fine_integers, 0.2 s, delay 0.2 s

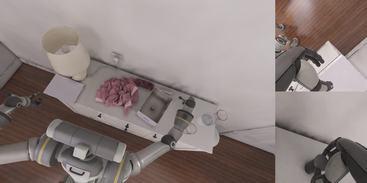R 837 -548 42, 0 0 -100, 87 -50 0, 18, tips 14 18 90, 14 59 91, 5 38 53, -9 36 47, -18 35 43. L 450 499 118, 86 -3 -50, 50 -2 86, 45, tips 13 -11 105, 19 -68 105, 5 -68 105, -8 -34 56, -18 -32 50. Camera 321 -141 1114, 39 1 -92, 32 -94 13
83741,-54752,4237,-27173,-15753,56,1819,1393,1800,9032,1400,5937,9115,524,3820,5284,-872,3584,4713,-1847,3520,4273,44958,49927,11768,16131,15508,8927,4492,1283,-1072,10450,1949,-6811,10529,549,-6837,10532,-840,-3370,5565,-1802,-3246,4982

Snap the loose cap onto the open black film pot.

83696,-54763,5404,-27185,-15749,53,338,1446,2697,8799,1601,4867,8716,526,3823,5277,-884,3624,4750,-1818,3523,4321,44950,49924,11821,16125,15501,8934,4515,1289,-1067,10447,1947,-6830,10530,570,-6815,10526,-843,-3377,5574,-1781,-3237,4975
